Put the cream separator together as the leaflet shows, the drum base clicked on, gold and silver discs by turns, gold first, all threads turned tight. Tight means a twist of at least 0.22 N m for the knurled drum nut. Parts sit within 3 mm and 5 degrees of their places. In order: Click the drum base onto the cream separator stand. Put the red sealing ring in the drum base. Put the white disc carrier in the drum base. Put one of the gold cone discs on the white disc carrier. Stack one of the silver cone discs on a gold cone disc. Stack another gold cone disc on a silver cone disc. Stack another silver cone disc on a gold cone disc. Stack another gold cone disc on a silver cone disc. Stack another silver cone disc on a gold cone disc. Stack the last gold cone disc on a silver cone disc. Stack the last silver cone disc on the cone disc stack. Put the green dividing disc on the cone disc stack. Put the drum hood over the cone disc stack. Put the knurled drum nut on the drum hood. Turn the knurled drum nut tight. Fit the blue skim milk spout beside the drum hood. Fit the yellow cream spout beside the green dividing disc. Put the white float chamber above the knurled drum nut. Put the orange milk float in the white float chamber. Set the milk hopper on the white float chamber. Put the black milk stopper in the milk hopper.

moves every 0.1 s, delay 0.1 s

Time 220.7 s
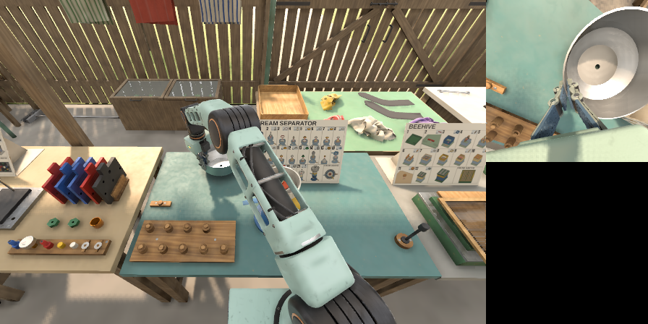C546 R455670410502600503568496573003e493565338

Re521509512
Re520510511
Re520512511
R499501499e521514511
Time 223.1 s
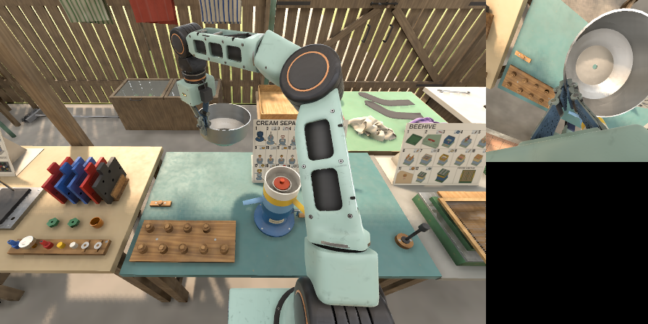C546 R467608395501600502567498574002e528539334

R533487460501500498500
R533488460501500498500
R534488460501500498500e529470461
R533489461501500498500e525473458
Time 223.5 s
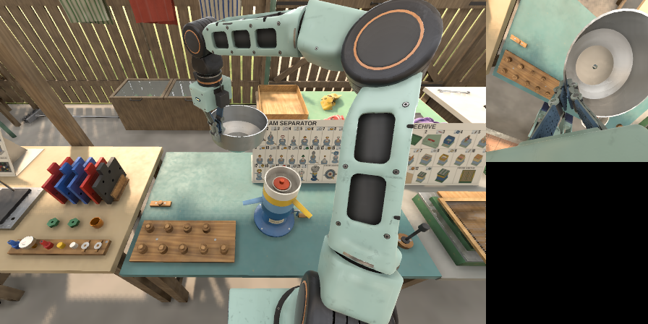C546 R481602378502600505567495574002e543523319

R534491461501500498500e521474453
R534493460501500498500e516475449
R534496460501500497500e517480451
R533499461501500497500e519488457
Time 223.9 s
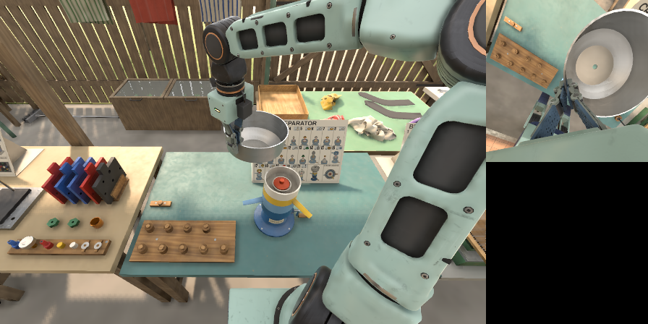C546 R495599360504600507567493574002e553512298

R532501462e526495462
R532501463501501498500e531501466
R528500468
R521500475501500499500e529509483
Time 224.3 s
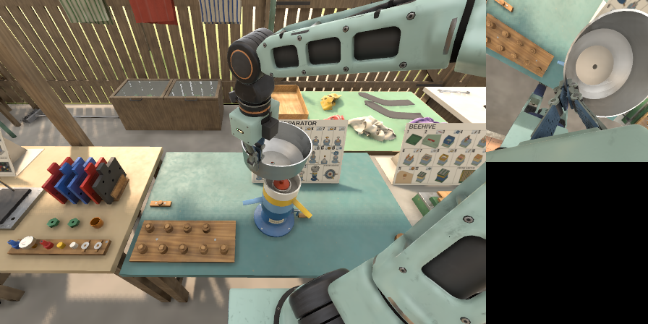C546 R509600344506599509567490573003e564509280

R514500483e523510492
R508499491500500499500e513507497
R504498496
hold
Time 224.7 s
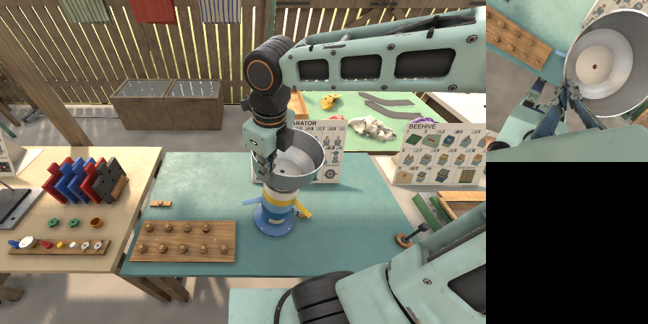C546 R514600337507599508567489573003e574513275

hold
R500499500501500499500
hold
R500499500502500499500
hold
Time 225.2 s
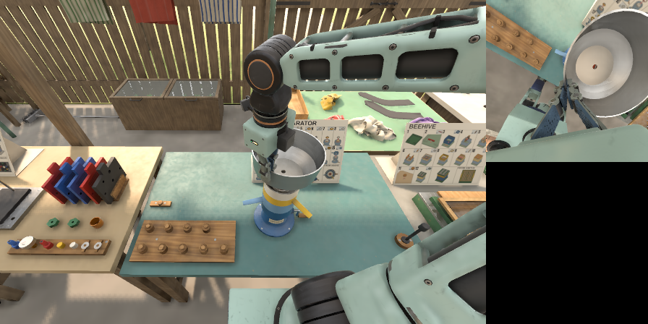C546 R514600337507599508567489573003e575513275

hold
R502505498
R503511497501500500500
R503514498
